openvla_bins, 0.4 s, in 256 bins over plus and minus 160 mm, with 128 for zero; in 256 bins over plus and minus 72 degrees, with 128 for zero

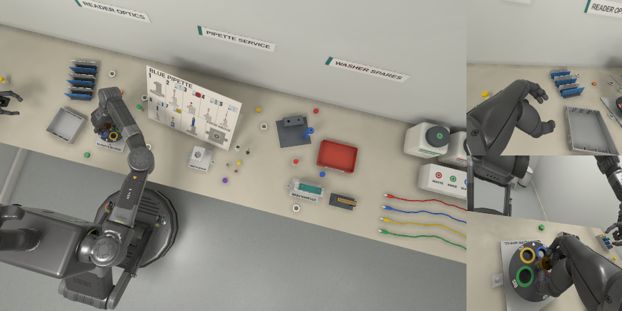R -569 -131 1333, 0 19 98, -83 54 -10, 19, tips 17 23 107, 17 71 108, 6 43 74, -10 40 66, -21 39 59. L -948 -217 1272, 67 18 72, -6 98 -18, 46, tips 15 -16 124, 23 -77 125, 6 -77 125, -10 -40 66, -21 -39 59. Base. Camera 1357, 0 -18 -98

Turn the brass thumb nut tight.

128 127 128 128 131 148 30 128 131 128 128 125 128 128 128 128 128 128 128 128 128 128 128 128 128 128 128 128 121 128 128 128 128 128 128 128 128 128 128 128 128 128 128 128 128 128 128
